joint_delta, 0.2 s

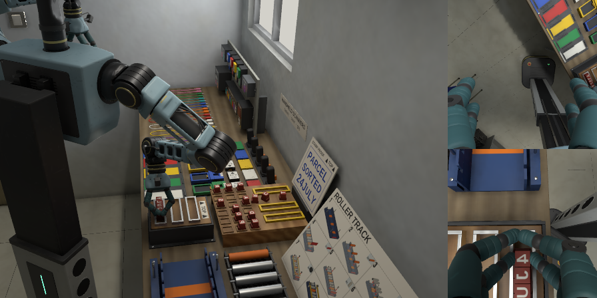R joints 16 54 -75 124 -135 98 126, 148 -231 47, -37 -27 -89, -58 82 0, 0, tips 19 -8 125, 19 3 122, -19 15 130, -19 -15 130. L joints 138 61 -109 123 -58 98 -29, 352 213 464, 0 0 -100, 0 -100 0, 112, tips 19 66 131, 19 -66 131, -19 -66 131, -19 66 131. Torso joints 888. Base. Camera -768 -871 911, 79 36 -49, 42 -91 2

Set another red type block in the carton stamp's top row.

R500500500500500500500515t500489504i500515506m500494498r500506498
